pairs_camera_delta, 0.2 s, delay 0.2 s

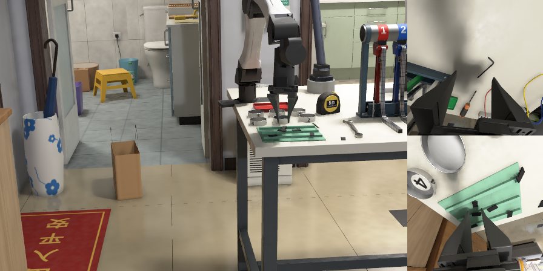R 226 -47 1594, -4 100 4, 97 5 -24, 25. L 860 -240 1853, 3 96 27, 97 -9 21, 75. Camera 457, -3 -96 -29

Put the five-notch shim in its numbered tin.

R: position x=+1 y=+18 z=+3 rotation rx=-0.4 ry=-0.3 rz=+0.0 grip=+1 | L: position x=+0 y=+0 z=+0
